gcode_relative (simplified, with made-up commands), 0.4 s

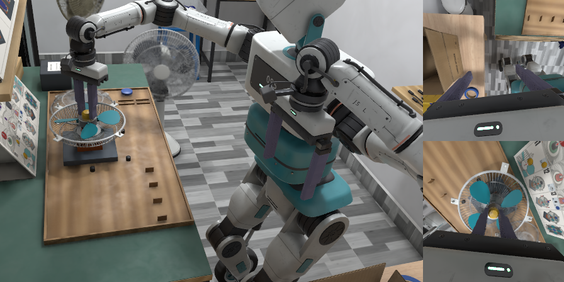R 562 -319 147, 0 0 -100, 63 -78 0, 30. L 281 279 307, 0 0 -100, 0 -100 0, 128. Base. Camera 788 803 865, -42 -70 -58, -89 45 10

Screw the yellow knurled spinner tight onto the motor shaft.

T1 G91 G1 X0.0 Y0.0 Z0.0 A0.0 B0.0 C0.5 S41.6
